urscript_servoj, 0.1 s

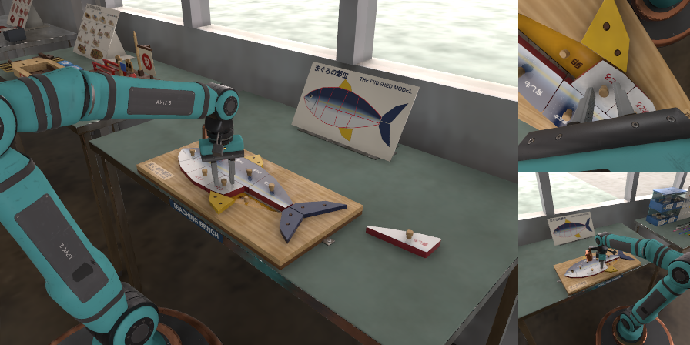R joints 7 -20 129 0 71 -54, 427 -48 56, 0 0 -100, -72 69 0, 32. Base. Camera -371 -709 663, 72 49 -49, 55 -83 -3
servoj([0.1297, -0.3569, 2.2534, -0.0016, 1.2455, -0.9376])
rq_move(181)
set_base([0.000, 0.000, 0.0000])

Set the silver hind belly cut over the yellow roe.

servoj([0.1570, -0.3611, 2.2145, -0.0017, 1.2885, -0.9651])
